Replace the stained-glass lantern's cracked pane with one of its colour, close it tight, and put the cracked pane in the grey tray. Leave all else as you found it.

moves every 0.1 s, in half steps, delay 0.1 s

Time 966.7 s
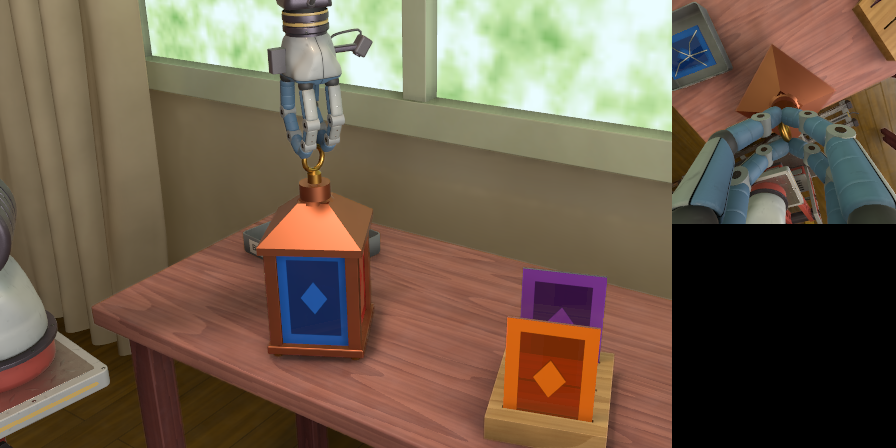C524 R488590520501600500543500410000t519492646i518504645m482510646r482498644e401498496

R500514500500510503500i500486492m500480491r500512494
R500514500500516500500t499514493i500485492m500479490r500513493
R500516500500516500500t499515493i500484491m500478490r500514492
Rt499516492i500483490m500476488r500516491
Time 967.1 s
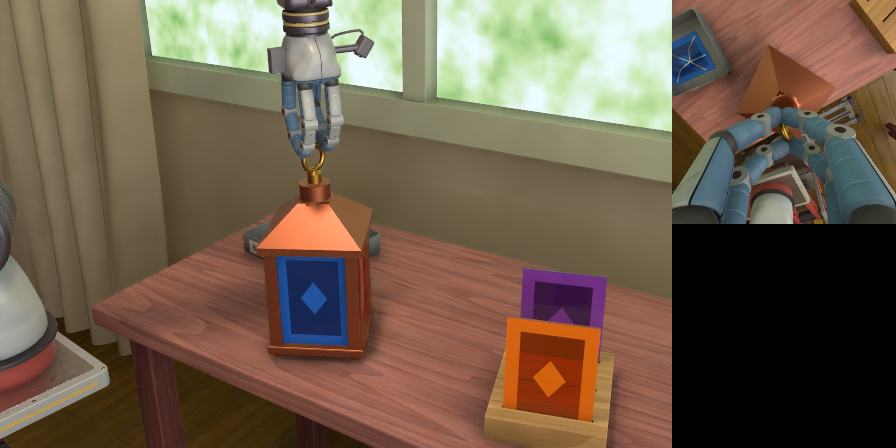C524 R488590520501600500537500407000t519492646i518503645m482510646r482498644e401498496

Rt500517492i500482490m500475488
R500516500500504500500t500518491i500481489m500474487r500518490
Rt499519490i500480488m500473486r500519489
Rt499520490i500479487m500472485r500520488
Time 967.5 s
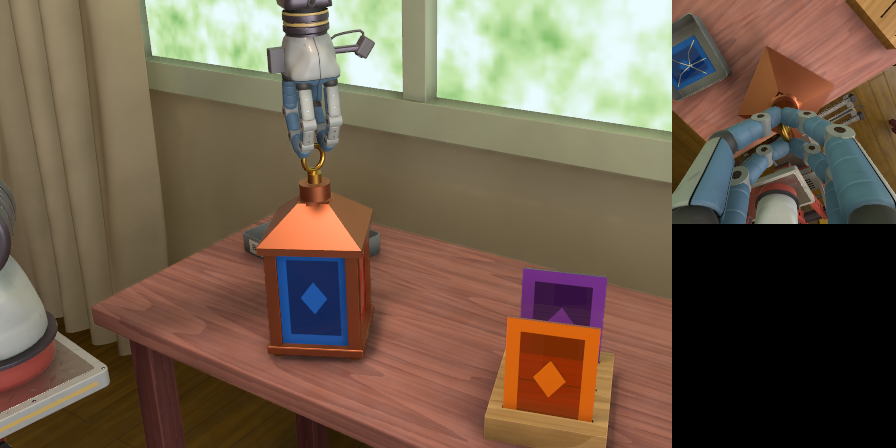C524 R488590520501600500534499406000t519492646i518503645m482510646r482498644e401498496

Rt499520489i500478486m500471484r500521487
R500514500501506502500t499521489i500476485m500470483r500522486
R500516500501514502500t499521488i500475484m500469482r500524485
R500516500500520500500t499522488i500474483m500468481r500525484
